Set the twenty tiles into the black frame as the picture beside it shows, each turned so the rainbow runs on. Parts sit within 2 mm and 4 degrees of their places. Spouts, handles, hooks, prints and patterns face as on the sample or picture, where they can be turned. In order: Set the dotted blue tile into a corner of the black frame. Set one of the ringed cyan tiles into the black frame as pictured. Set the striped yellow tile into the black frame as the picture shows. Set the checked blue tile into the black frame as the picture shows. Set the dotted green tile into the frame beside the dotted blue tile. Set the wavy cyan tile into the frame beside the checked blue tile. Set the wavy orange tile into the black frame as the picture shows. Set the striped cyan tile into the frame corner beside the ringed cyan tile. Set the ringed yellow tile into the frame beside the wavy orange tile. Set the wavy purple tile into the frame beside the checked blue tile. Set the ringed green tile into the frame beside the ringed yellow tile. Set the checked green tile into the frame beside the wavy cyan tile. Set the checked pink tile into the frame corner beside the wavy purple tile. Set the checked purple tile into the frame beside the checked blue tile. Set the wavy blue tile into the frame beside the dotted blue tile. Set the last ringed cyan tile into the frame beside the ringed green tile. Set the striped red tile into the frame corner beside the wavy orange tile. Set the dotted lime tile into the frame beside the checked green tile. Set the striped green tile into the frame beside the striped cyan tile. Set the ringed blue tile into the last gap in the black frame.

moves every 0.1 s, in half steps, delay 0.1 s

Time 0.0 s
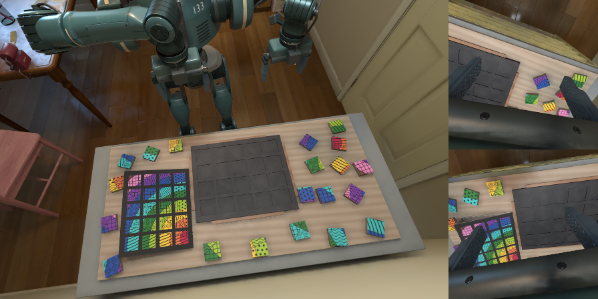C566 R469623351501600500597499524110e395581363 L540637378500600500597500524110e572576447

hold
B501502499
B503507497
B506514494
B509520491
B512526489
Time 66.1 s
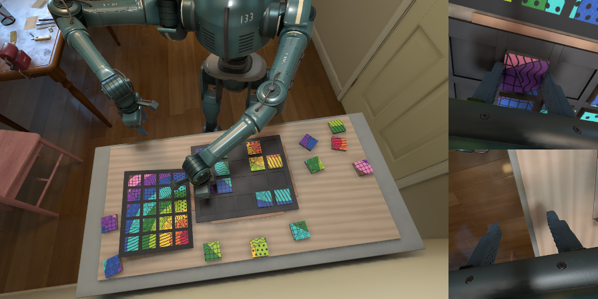C566 R419673353500600500513500401063e375604413 L476699300500600500485500599054e530631351

L500498500
L500490500
L500478500
L500468500
L500460500500498500507
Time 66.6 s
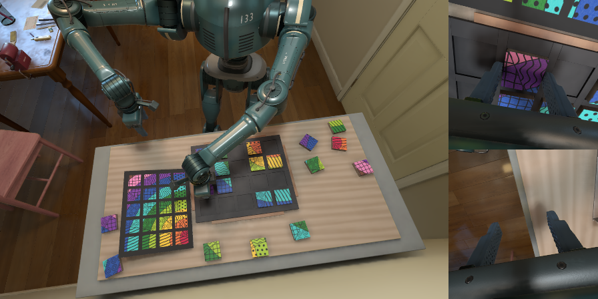C566 R419673353500600500513500401063e375604413 L476697300500600500485500599057e531630350

L500450500
L502448502
L502450500
L500462502
L498480500
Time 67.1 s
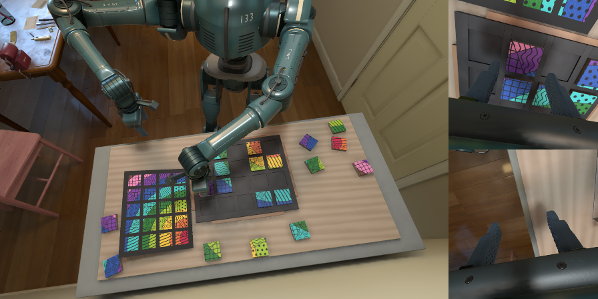C566 R419673353500600500513500401063e375604413 L477684300500600500484500599064e533623349

hold
L500500500
hold
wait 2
B500499501
B500495507
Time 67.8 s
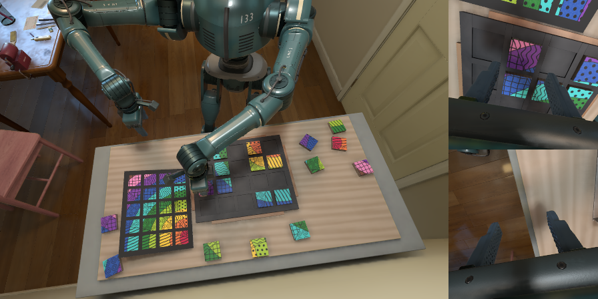C566 R419673353500600500513500401063e375604413 L476682300500600500484500599064e533622349

B501489517
B502483528
B503477537
B503472545
B504468550
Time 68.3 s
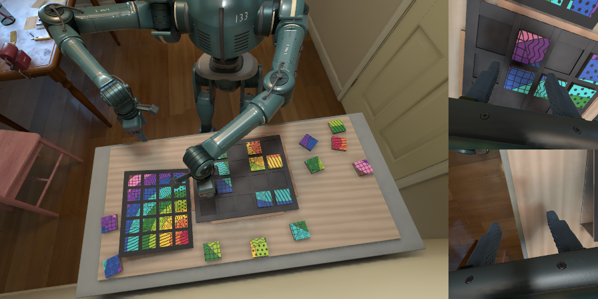C566 R419673346500600500521500402063e371604404 L482682298499600500475500597064e533622352

B504466554
B504464557
B504464558
B505465557
B504467553
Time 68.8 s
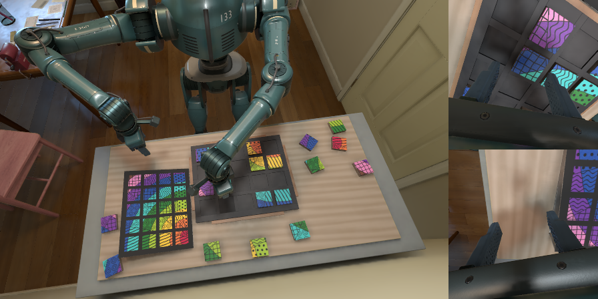C566 R422673332500600500540500409063e364604379 L493682297499600500456500590064e533622360

B504470547
B503475539
B502481531
B501487522
B501494511
